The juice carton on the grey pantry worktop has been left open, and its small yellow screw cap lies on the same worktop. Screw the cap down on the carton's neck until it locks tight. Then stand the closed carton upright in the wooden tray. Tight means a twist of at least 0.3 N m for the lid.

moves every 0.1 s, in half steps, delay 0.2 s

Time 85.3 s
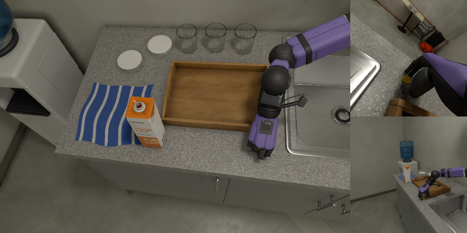C560 R546697326500600500476500403027t515525622i524569623m506566623r492531578l481532570e615625384

Ri500497500
Ri500495499
Ri500494499
Ri500497500
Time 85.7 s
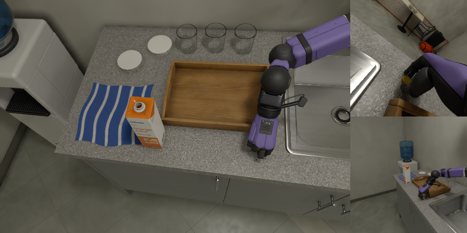C560 R546697326500600500476500403024t515526623i524565623m506565624r492531578l481532570e615625384

hold
Rt500506499i500502500m500497499l501500500
Rt501511497i499499499m500494498r500499497l501500497
Rt501515496i499497499m500493497r500499496l502499496
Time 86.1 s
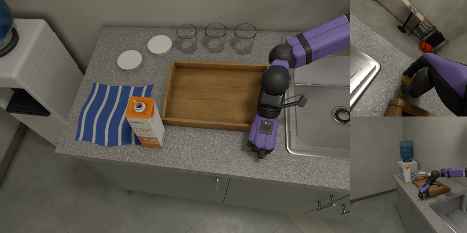C560 R546697326500600500476500403023t515525622i524562623m506565623r492531578l481532570e615625384

Rt501513496i499496499m500493497r500499496
Rm500492497r500499496l502500496
Ri500496499r500499496l502499496
Rr500499496l501499496
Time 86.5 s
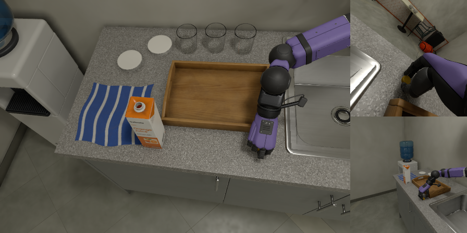C560 R546697326500600500476500403020t515528622i523562622m506564623r492530575l483531567e615625384

Rr500499496l501499496
R500500500
R500488500t500512497r500499496l500500497
R498472501
